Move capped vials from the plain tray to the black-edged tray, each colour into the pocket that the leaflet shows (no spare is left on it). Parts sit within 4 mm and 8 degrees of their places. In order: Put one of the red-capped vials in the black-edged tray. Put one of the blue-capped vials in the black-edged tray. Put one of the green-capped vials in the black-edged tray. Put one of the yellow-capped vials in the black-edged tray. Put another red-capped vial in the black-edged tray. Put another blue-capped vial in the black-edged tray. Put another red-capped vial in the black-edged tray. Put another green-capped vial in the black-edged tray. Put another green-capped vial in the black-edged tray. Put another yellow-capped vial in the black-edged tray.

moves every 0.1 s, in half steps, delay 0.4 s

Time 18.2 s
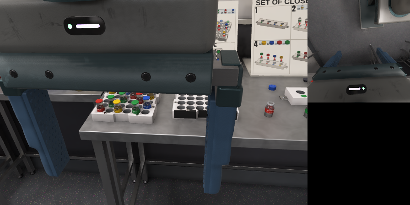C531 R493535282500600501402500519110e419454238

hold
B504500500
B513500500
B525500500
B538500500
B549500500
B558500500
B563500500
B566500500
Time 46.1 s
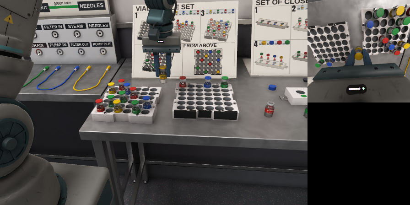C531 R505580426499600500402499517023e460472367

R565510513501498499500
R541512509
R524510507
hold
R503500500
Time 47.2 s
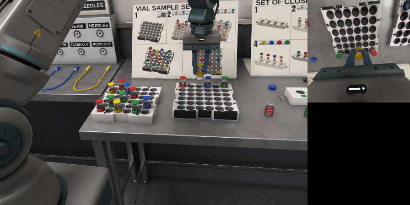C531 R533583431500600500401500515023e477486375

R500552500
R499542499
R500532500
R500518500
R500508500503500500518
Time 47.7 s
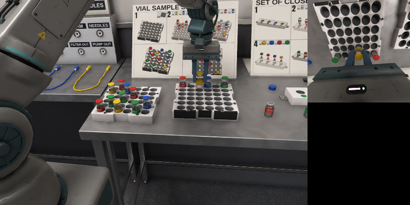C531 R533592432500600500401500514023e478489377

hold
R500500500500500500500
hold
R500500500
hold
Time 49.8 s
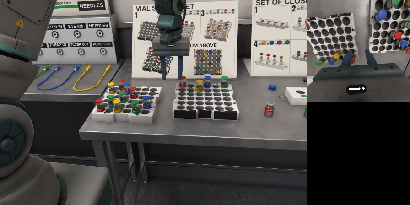C531 R507585429500600501401500516041e465477372

R433510491
R455510495
R475508497
R490504499
hold
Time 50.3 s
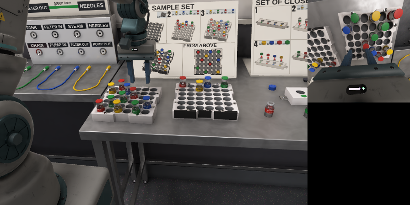C531 R482586426500600500402500518041e451470367

hold
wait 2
R497520500
R497538500
R500546500
R500542500
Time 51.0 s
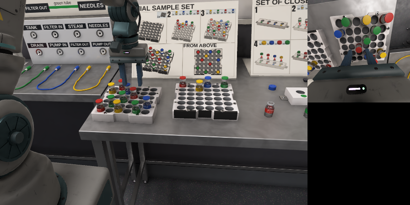C531 R477587425500600500402500518041e448469367

R500530500
R500516500500500500460
hold
hold
hold
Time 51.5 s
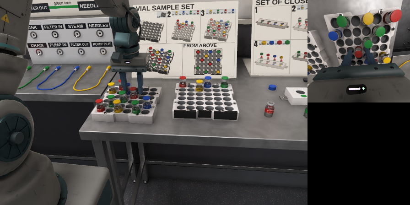C531 R477596425500600500402500518041e450473372

R500484500
R500466500
R500444500
R504436499
R520440500
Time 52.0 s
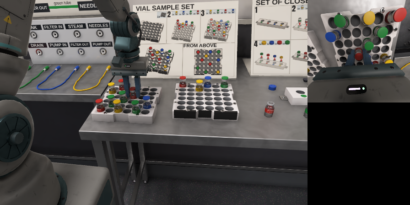C531 R477597425500600500402500518023e450473373

R541454501
R569470501500498500500
R591484502
R603494500500498500500
R609500500500498500500
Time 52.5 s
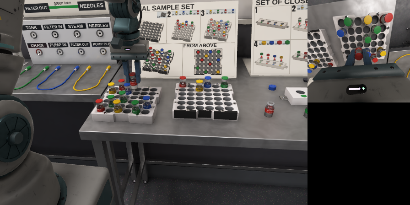C531 R478584425500600500402500518023e449468366

R610500501501498499500
R608502501501498499500
R592508500
R575512500500498500500
R550512501
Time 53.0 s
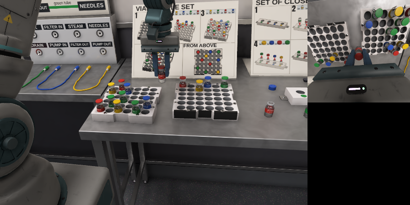C531 R505580425500600500401500516023e459471367

R527510501
R510506498
hold
R500500500
hold
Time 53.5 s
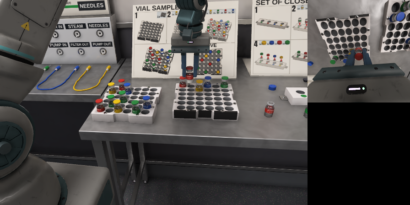C531 R524582425500600500401499515023e471479371

hold
hold
R499522501
R499544501
R499556501
R500552500500500497500
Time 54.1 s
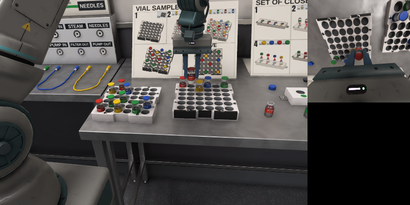C531 R525583425500600501401500515023e472480371

R500544500
R500532500
R500518500
R500506500501500501517
hold
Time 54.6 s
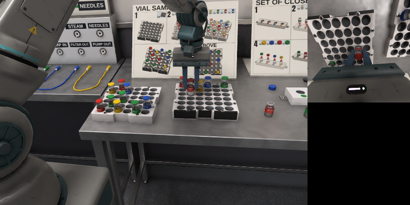C531 R525594425501600500401501515023e474484374

R500500500500500500500
R500500500
hold
hold
R500484500
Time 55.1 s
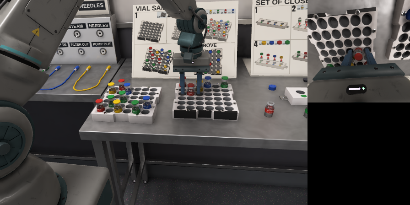C531 R525598426500600501401500515040e475486376

R500466500
R500452500
R497448497
R484460493
R467476485
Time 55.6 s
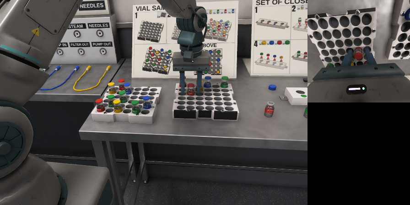C531 R525596426501600501401501515040e475485375

R447488477500502500500
R432490467
R422494463499502501500
R417496461499504501500
R416500460
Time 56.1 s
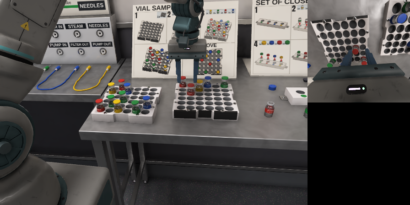C531 R520586424501600501401501515040e470479371

R419500460
R430504466501502501500
R445510474
R463510484
R479508490
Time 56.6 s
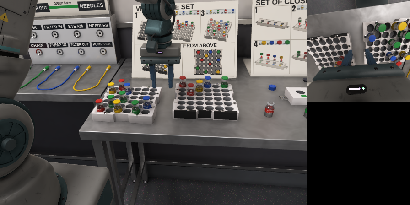C531 R499585414501600500402500517040e459469363

hold
hold
R500500500
hold
hold
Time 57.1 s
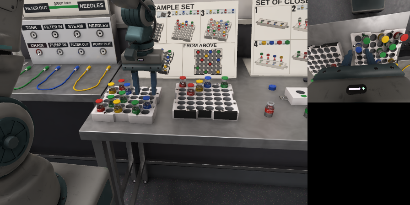C531 R489587409500600501402500518040e453465358

R500520500497500500500
R501540499
R501548501
R501540499e506518528
R501528499
R500516500500500500460
hold
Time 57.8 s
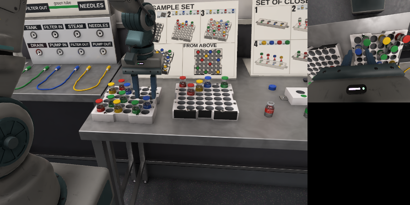C531 R489591409500600500402500518040e455467361

hold
hold
hold
hold
R500484500
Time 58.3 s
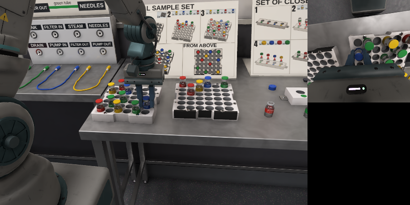C531 R489598409500600500402500518023e456470366

R500466500
R500446500
R503436500
R518440504
R537452508
R562470513500498500500
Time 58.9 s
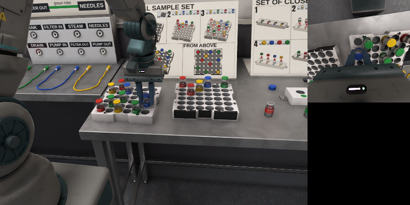C531 R489594409500600500402500518023e455468364

R581486517
R594496519
R598500520
R601500520501498499500
R601500520
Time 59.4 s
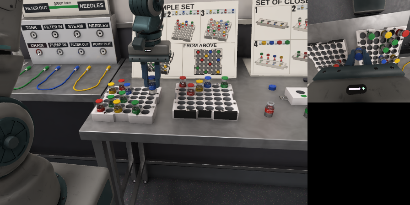C531 R494581410500600500402500518023e454465358

R599500521
R599500521
R599500521501498499500
R598502520
R584508517501498499500
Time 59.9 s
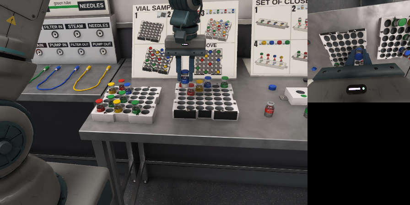C531 R522580415500600500401500516023e468473365

R567512515
R544512509
R524508504
R510504501
hold
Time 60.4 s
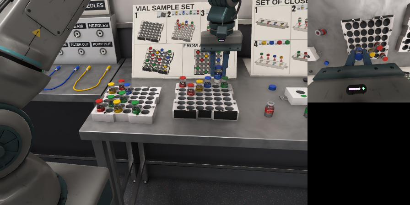C531 R545580420500600500401500515023e483487370

hold
hold
hold
R500522500
R501546499499500501500
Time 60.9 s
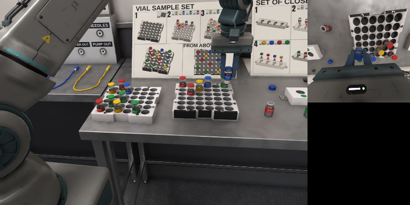C531 R553583421501600501401501515023e487492372

R500558497
R500554500
R499542499
R500532500
R500518500
R500508500500498500518
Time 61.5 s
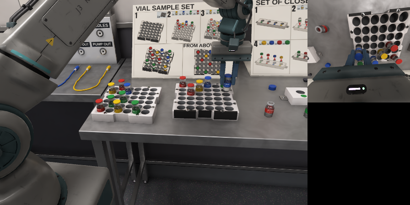C531 R553589421500600500401500515023e489495373

hold
R500500500500500500500
hold
hold
hold
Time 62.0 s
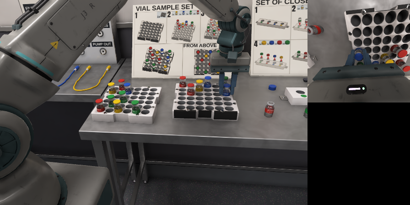C531 R553598421500600500401500515025e491498375

R500484500
R500468500
R499452499
R496448499
R483460503
R463476509
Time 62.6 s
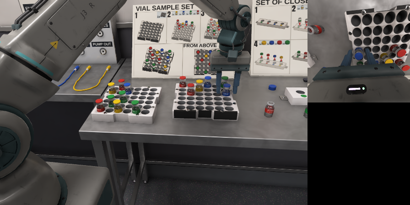C531 R553596421500600500401500515041e491498375

R437486516500502500500
R415490521
R403494522
R400498522
R397498523499502501500
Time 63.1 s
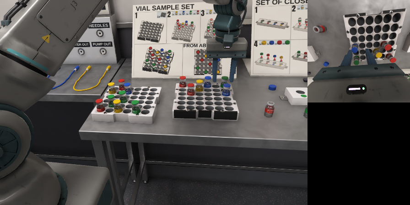C531 R548586422500600500401500515041e486491373

R397498523e439474508
R397500523
R398500524500502500500
R398500524
R398500524
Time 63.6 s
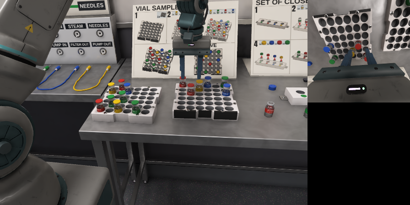C531 R522585428500600500401500516041e472482373

R398500524
R398500524
R397500523500502500500
R400500522
R414504519
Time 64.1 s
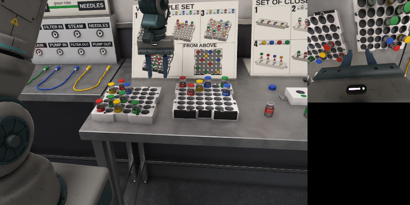C531 R496585435500600500401500517041e457476374

R432510518
R456510510
R475508506
R490504502
hold
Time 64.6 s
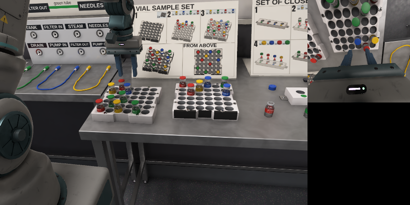C531 R472585440500600500402500518041e445474375

hold
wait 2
R500520500
R499538499500502500500
R499548499
R499542499
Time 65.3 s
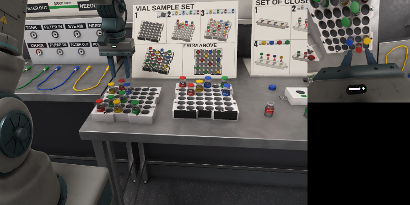C531 R466587442500600500402500518041e443475376

R500528500
R500516500500500500460
hold
R500500500
hold
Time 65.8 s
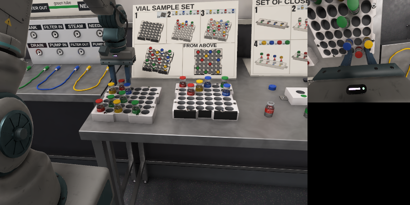C531 R466596442500600500402500519041e443478380

hold
R500484500
R500466500
R500444500
R504436499
R518440496
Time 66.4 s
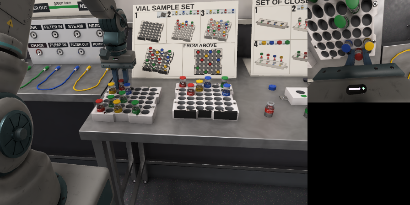C531 R466598442500600500402500519023e444479381

R537454488500498500500
R561470478
R580484472
R592494469
R596498468500498500500
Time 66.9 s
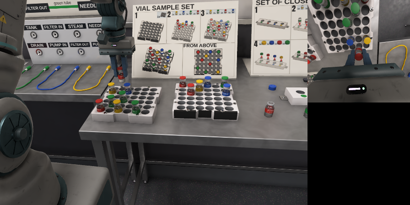C531 R467584441500600500402500519023e443474375

R596500465
R596500465
R596500468500498500500
R596500468
R597500466
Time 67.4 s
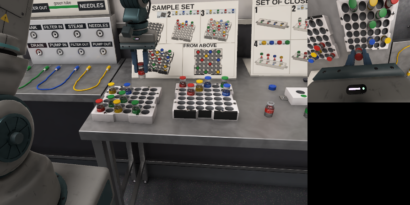C531 R487580434500600500402500518023e452472371

R597500466e542518499
R597500466e544520501
R594500469501498499500
R582506471
R565512477499498499500
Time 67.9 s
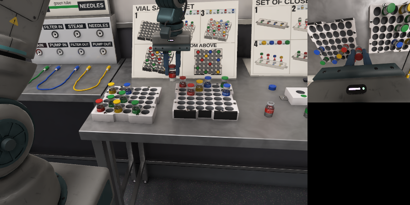C531 R510580426500600500401500516023e464475369

R541514487
R524510493
R510504496
hold
R500500500
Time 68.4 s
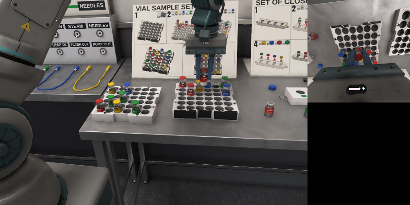C531 R535581417500600500401500515023e475480369

hold
hold
R500522500501500501500
R499546499
R499558499
R499554501
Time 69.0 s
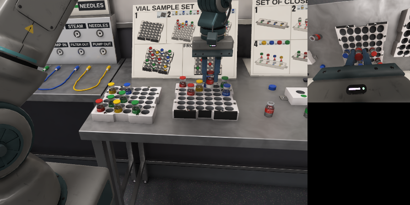C531 R538583416501600500401501515023e477481369

R499542501
R499532501
R500518500
R500508500500500500518
hold
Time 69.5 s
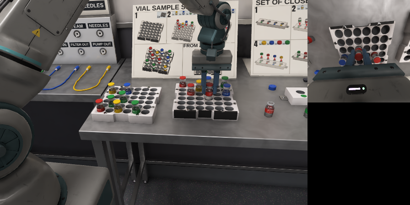C531 R538594416500600500401500515023e480486371

hold
hold
hold
hold
R499484499
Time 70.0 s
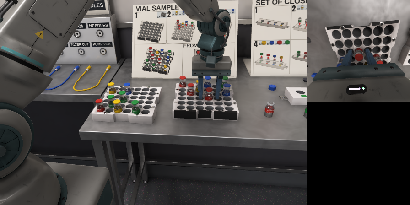C531 R538598416500600500401500515041e482488373

R499468499
R500452500
R497448500
R482458496
R460476489500502500500
R433486482
R413490480500502500500
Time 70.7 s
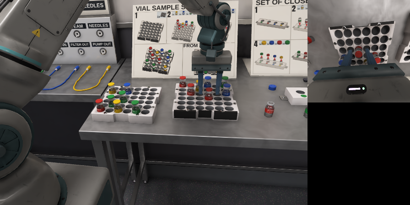C531 R538592416500600500401500515041e480485371

R398494476500502500500
R394498474
R394498474499502501500
R394498474
R394500474
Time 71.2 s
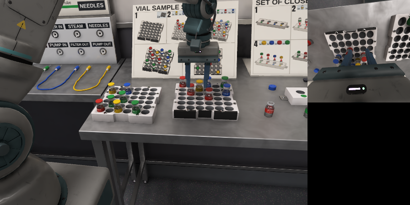C531 R525585413500600501401500516041e471476366

R395502476500502500500
R409504479
R428508483499502501500
R453510488
R474508495
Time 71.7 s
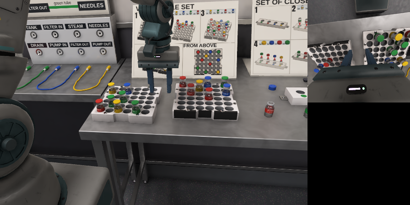C531 R497585407500600500402500517041e456466358

R489504497
hold
hold
hold
hold
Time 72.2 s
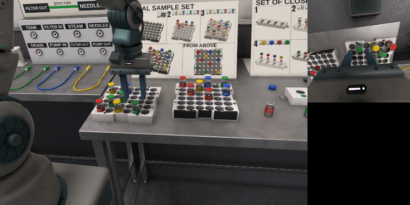C531 R481587403500600500402500519041e449462354

R501520501
R501540501501500499500
R501548501
R501540501
R501528499
R500516500500500500460
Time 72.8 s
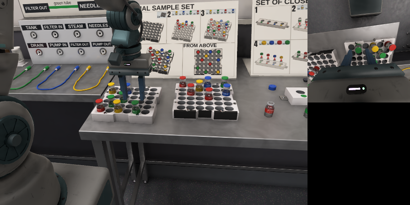C531 R480587403500600500402500519041e449463355

R500506500
hold
R500498500
hold
hold
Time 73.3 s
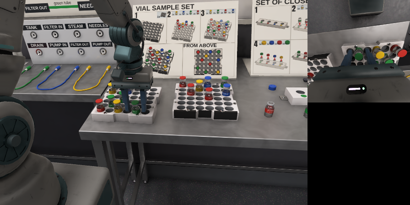C531 R480598403500600500402500519041e452466362

hold
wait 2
R500484500
R500466500
R500446500
R504436501
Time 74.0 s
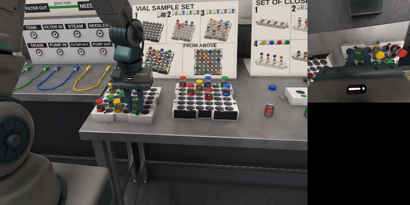C531 R480598403500600500402500519023e452466362

R520440505500498500500
R541454509
R568472519500498500500
R588486524500498500500
R601494528500498500500e540526539
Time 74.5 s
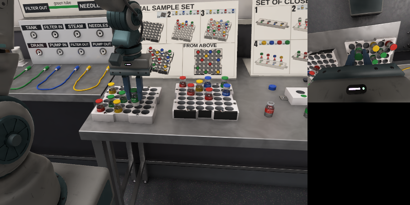C531 R481586403500600501402500519023e449462355

R604500528500498500500
R591508524500496500500
R574514519
R547512512
R526508508
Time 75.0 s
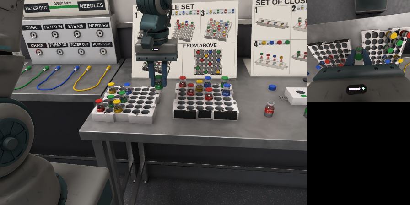C531 R502580409500600500401500517023e455465357

R510504504
hold
hold
hold
hold
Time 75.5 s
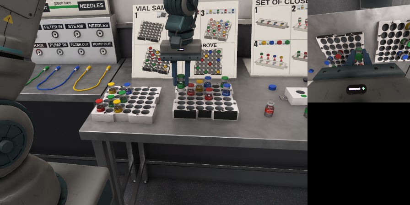C531 R516583412500600500401500515023e464471364

R499522499
R500546497
R500558497
R500554500
R499542499
R500530500
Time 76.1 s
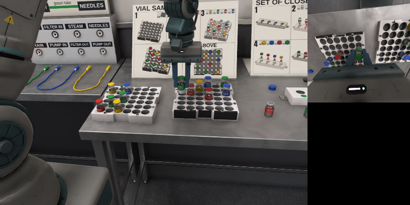C531 R516586412500600501401500515023e465472365

R500518500
R500508500501500499518
hold
hold
hold
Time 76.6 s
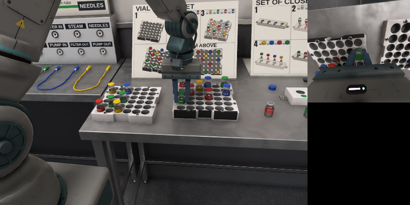C531 R516597412500600500401500515023e469477369

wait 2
R500484500
R500468500
R500452500
R497448500
R480460503
